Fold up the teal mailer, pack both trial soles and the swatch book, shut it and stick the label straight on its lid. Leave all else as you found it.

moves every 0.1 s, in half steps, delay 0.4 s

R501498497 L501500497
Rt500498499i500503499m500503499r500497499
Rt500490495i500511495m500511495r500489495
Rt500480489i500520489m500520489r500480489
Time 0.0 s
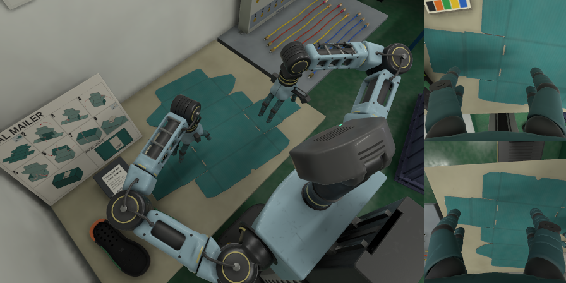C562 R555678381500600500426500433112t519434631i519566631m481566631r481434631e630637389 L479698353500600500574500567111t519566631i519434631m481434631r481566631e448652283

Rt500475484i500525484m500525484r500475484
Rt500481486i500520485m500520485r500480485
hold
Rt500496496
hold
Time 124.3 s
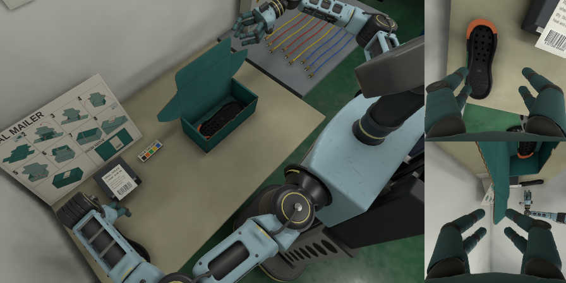C562 R522650438418535455549502413032t519476631i519524631m481524631r481476631e636641429 L419699278501600501551499586087t519552631i519448631m481448631r481552631e483635237

L502500499500500500500
hold
hold
L503498501
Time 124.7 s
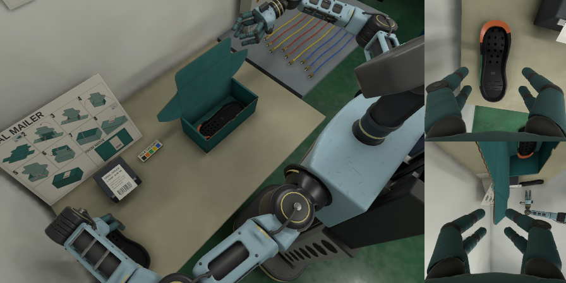C562 R522650438418535455549502413032t519476631i519524631m481524631r481476631e636641429 L416699274500600500556500583087t519552631i519448631m481448631r481552631e483635237

hold
hold
L504498502
L505498504
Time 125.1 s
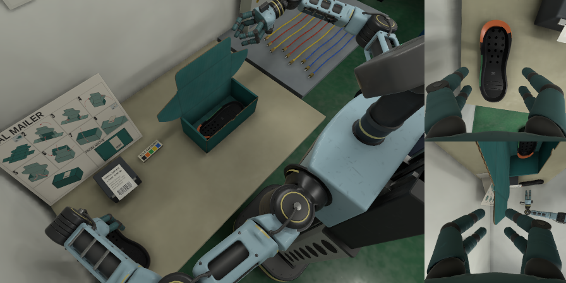C562 R522650438418535455549502413032t519476631i519524631m481524631r481476631e636641429 L416700274500600500556500583087t519552631i519448631m481448631r481552631e483635238

hold
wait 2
L502512499
L502528499
L499552498
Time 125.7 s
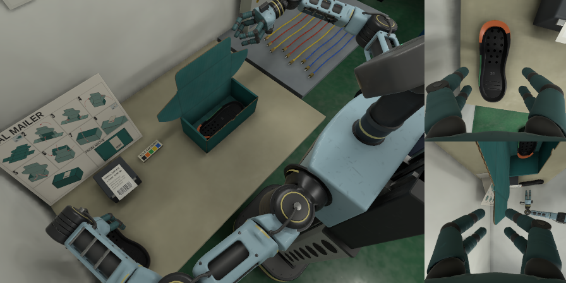C562 R522650438418535455549502413032t519476631i519524631m481524631r481476631e636641429 L416700274500600500556500583087t519552631i519448631m481448631r481552631e483635238

L497572499
L497584499e480502525
L500586500e479504527
L502572499e483502522
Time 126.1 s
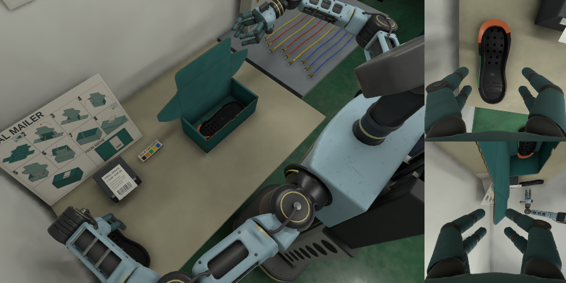C562 R522649438418535455549502413032t519476631i519524631m481524631r481476631e636641429 L416704274500600500556500583087t519552631i519448631m481448631r481552631e483635238

L501556497
L502532499
hold
hold
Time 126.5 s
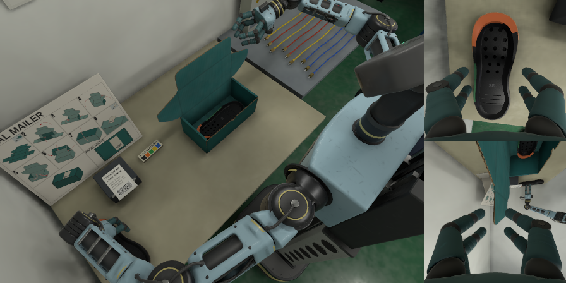C562 R522650438418535455549502413032t519476631i519524631m481524631r481476631e636641429 L415716274500600500556500583087t519552631i519448631m481448631r481552631e481635241

Lt500494500i500505500m500505500r500495500
hold
Lt500494500m500505500r500495500
Lt500494500i500505500m500499500r500495500
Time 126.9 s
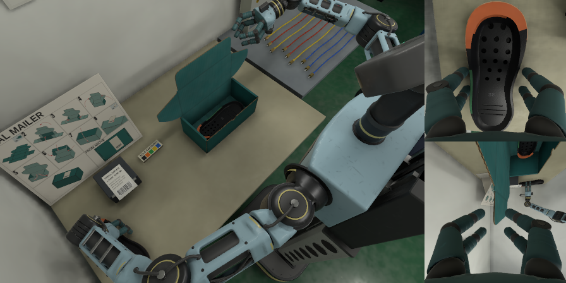C562 R522650438418535455549502413032t519476631i519524631m481524631r481476631e636641429 L415722274500600500556500583087t519552631i519448631m481448631r481552631e479636244

Lt500494500i500505500r500495500
Lt500494500i500505500r500495500
Lt500500501i500500499r500495500
Lt500501500i500499500r500495500
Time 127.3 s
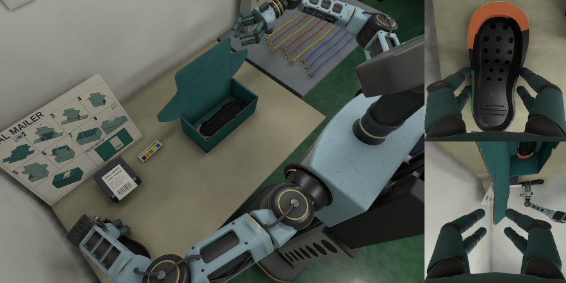C562 R522650438418535455549502413032t519476631i519524631m481524631r481476631e636641429 L415722274500600500556500583077t519546631i519452631m481451631r481547631e479636244

Lr500495500
Lr500495500
Li500501500r500495500
Lt500498500i500502500m500502500r500498500
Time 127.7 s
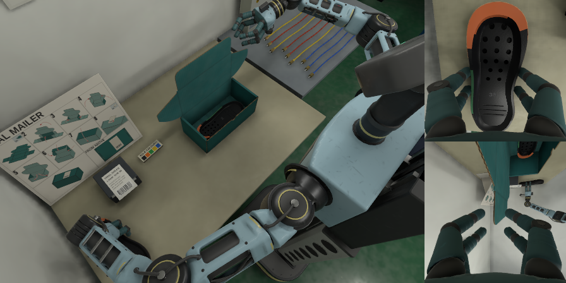C562 R522650438418535455549502413032t519476631i519524631m481524631r481476631e636641429 L415722274500600500556500583072t519543631i519454631m481449631r481542631e479636244

Lt500492500i500512500m500512501r500490499
Lt500486499i500521499m500522500r500481497
Lt500484498i500527498m500527499r500475495
hold
hold
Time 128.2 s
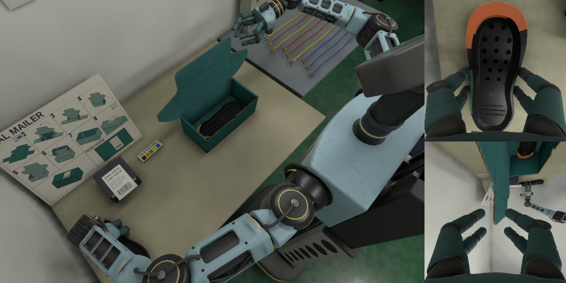C562 R522650438418535455549502413032t519476631i519524631m481524631r481476631e636641429 L415722274500600500556500583073t519542631i519453631m481449631r481538631e479636244

Lm500523499
hold
Li500522498
hold
hold
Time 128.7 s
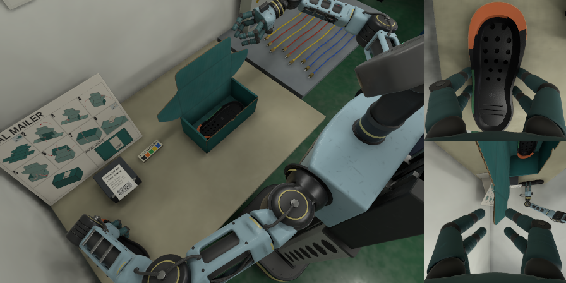C562 R522650438418535455549502413032t519476631i519524631m481524631r481476631e636641429 L415722274500600500556500583064t519539630i519458631m481455632r481535631e479636244

L502492499
L503454501
L503420501
L503422501
L503452498
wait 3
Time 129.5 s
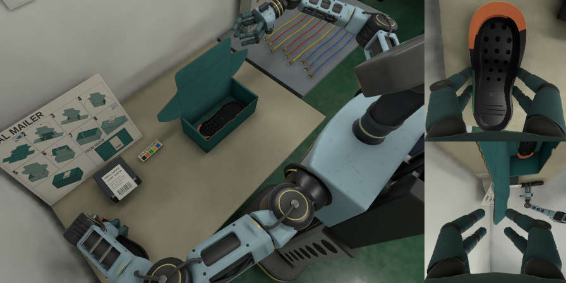C562 R522650438418535455549502413032t519476631i519524631m481524631r481476631e636641429 L415714274500600501556500583063t519538630i519458632m481455632r481535631e481635240

hold
hold
L503478501500498500500
L504456502500494500500
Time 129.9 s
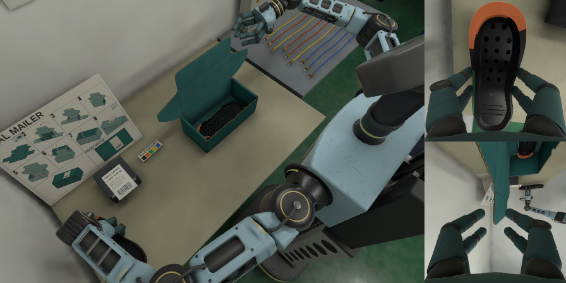C562 R522650438418535455549502413032t519476631i519524631m481524631r481476631e636641429 L415711274500600500556500583063t519538630i519458632m481455632r481535631e481635240

L506424506500476500500
L512406516500456500500
L526408545500440500500
L541428576500434500500
L554454600499430498500
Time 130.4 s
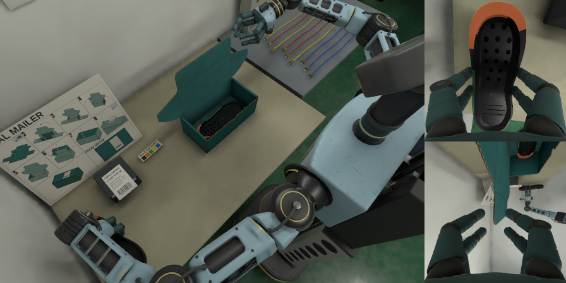C562 R522650438418535455549502413032t519476631i519524631m481524631r481476631e636641429 L415707274500600500555500584063t519538630i519458632m481455632r481535631e482634239

L562474612499430498500
L565486617499428498500
L566490619500428500500
L567492621502428499500e473482548
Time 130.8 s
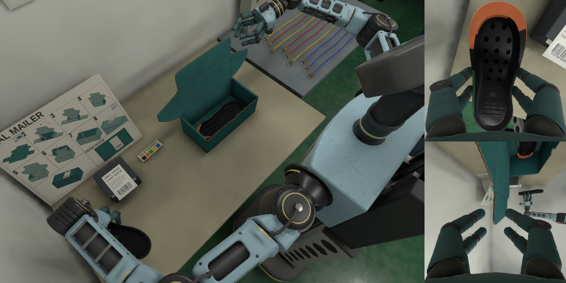C562 R522649438418535455549502413032t519476631i519524631m481524631r481476631e636641429 L420693282499600500524500597063t519538630i519458632m481455632r481535631e483633238

L567492621502430499500e470478557
L566490619502430499500e469476563
L566490619500430500500e468478573
L566490619500436500500e469480579
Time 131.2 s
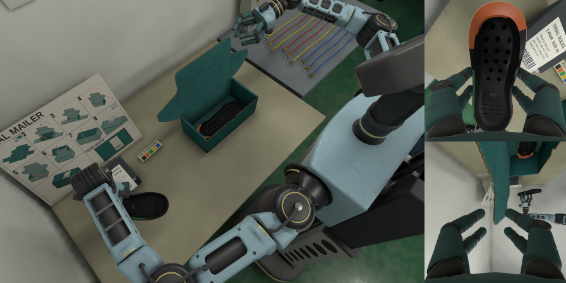C562 R522650438418535455549502413032t519476631i519524631m481524631r481476631e636641429 L430691302499600499483501599063t519538630i519458632m481455632r481535631e479632244

L568490618502446499500e473476584
L575492611502464499500
L582492602
L587490596
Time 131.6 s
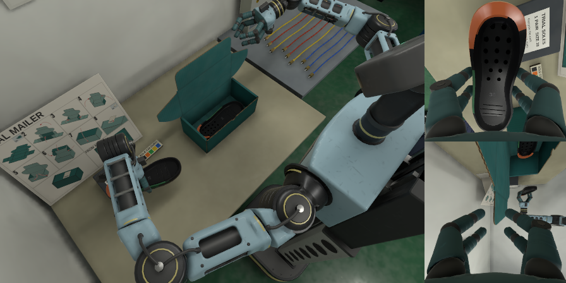C562 R522650438418535455549502413032t519476631i519524631m481524631r481476631e636641429 L440689322499600499446500584063t519538630i519458632m481455632r481535631e474628255

L590490592
L590490590
L590490590
L590490590
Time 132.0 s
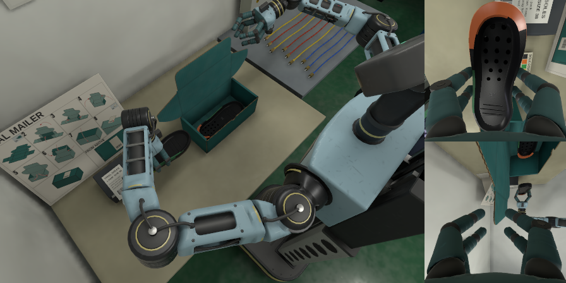C562 R522650438418535455549502413032t519476631i519524631m481524631r481476631e636641429 L453688341500600499430500572063t519538630i519458632m481455632r481535631e470625268

L589492591e509484596
L589492591
L589490591
L589490591
